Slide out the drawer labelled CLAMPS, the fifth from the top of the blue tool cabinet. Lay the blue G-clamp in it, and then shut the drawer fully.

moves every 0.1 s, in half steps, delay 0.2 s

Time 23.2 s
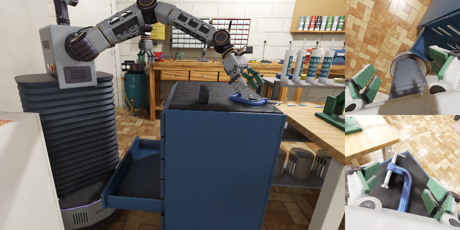C520 R577539435542572445421500439104e470459512 L454528600499600500564501423112e371492652

R501510496
R500500498
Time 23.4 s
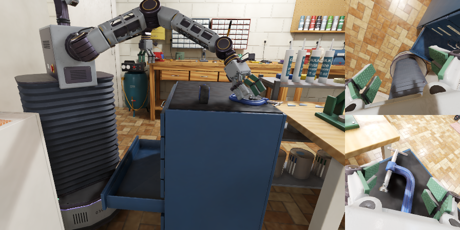C520 R579545434542572445420500439104e473463511 L454528600499600500564501423112e371492652

hold
hold
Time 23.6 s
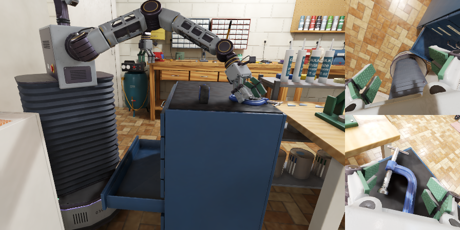C520 R579547433542572445420500439104e474465510 L454528600499600500564501423112e371492653

R496496501
hold
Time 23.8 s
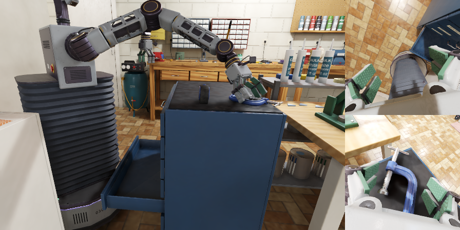C520 R580547433542572445421500439104e474465510 L454528600499600500564501423112e371492653

R496494501500500500460
R496494501500500500460
R498496500500500500460
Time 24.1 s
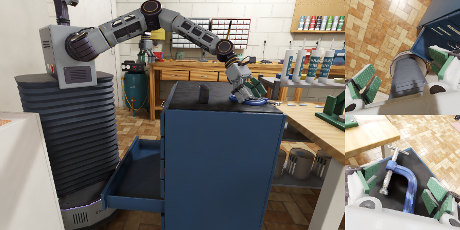C520 R579547433542572445421500439104e474465510 L454528600499600500564501423112e371492652

R498496500500500500460
R496498499500502500490
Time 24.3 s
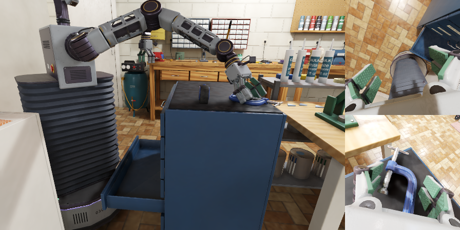C520 R579546433542572445421500439082e474465510 L454528600499600500564501423112e371492652

R496498499500500500490
R496488501498500500490
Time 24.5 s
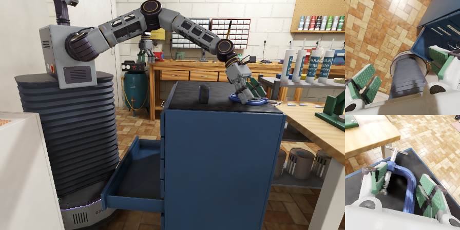C520 R580546433542572445421500439076e474465510 L454528600499600500564501423112e371492652

R496472503
R499450508
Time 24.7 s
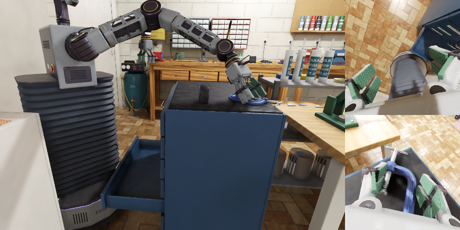C520 R579546433542572445420500440076e474465510 L454528600499600500564501423112e371492652

R500436520
R497432529
